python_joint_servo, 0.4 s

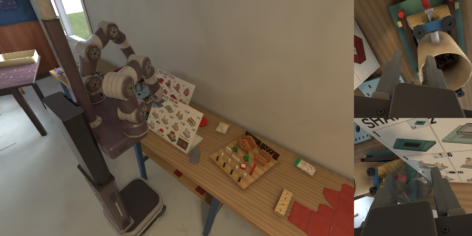R joints -23 -19 94 78 113 19 -85, 390 25 250, 38 49 -78, 10 -86 -49, 49. L joints 7 20 34 100 1 27 -126, 410 233 258, -1 -1 -100, -88 48 0, 33. Torso joints 919. Base. Camera -285 -752 993, 57 50 -65, 66 -75 0
right.servo_j([-0.399, -0.325, 1.635, 1.361, 1.967, 0.340, -1.489])
right.gripper.move(0.049)
left.servo_j([0.129, 0.344, 0.587, 1.748, 0.009, 0.470, -2.203])
left.gripper.move(0.033)
torso.move(0.919)
base.move(0.000, 0.000, 0.000)

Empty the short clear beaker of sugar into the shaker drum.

right.servo_j([-0.140, -0.337, 1.574, 1.634, 2.332, 0.410, -2.056])
right.gripper.move(0.045)
left.servo_j([0.128, 0.344, 0.586, 1.748, 0.007, 0.470, -2.200])
